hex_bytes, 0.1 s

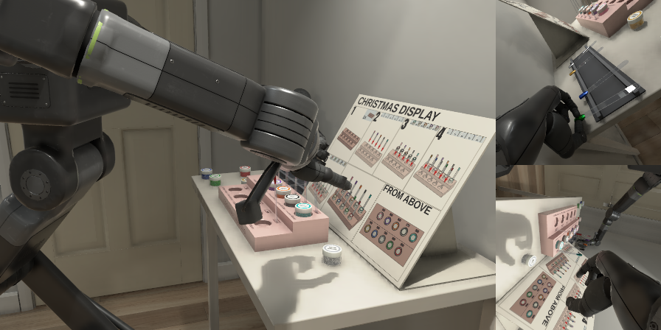R 127 190 613, 76 50 40, -47 0 88, 25, tips 15 19 125, 15 75 126, 6 43 74, -10 40 66, -21 39 59. L 190 353 1301, 4 100 -6, -27 7 96, 0, tips 17 -36 106, 19 -56 108, 7 -44 64, -10 -41 57, -21 -41 52. Base. Camera 367, 0 26 96, 100 0 0

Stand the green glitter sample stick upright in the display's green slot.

800800800800800800BBD8008008008008008008008008008008008008008008007FF8017F1800800800FF58008008008008008008007F37FB7F47F77F9800800800800800800
